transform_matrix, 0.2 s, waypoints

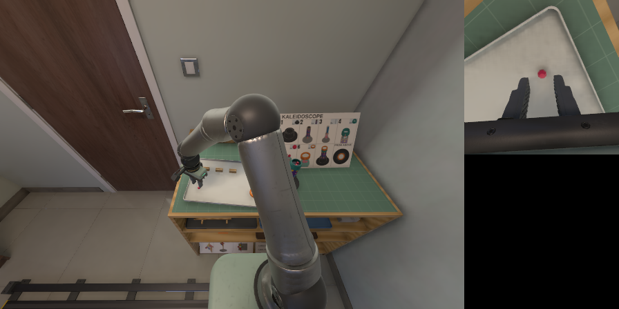R 432 312 56, -1 0 -100, 51 86 0, 30. Camera 13 149 689, 69 -1 -72, -1 -100 0
matrix: -0.862 0.507 -0.006 0.432 0.507 0.862 0.001 0.312 0.006 -0.002 -1.000 0.056; gripper: 0.030

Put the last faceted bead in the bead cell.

matrix: -0.862 0.507 -0.004 0.433 0.507 0.862 0.000 0.311 0.003 -0.001 -1.000 0.042
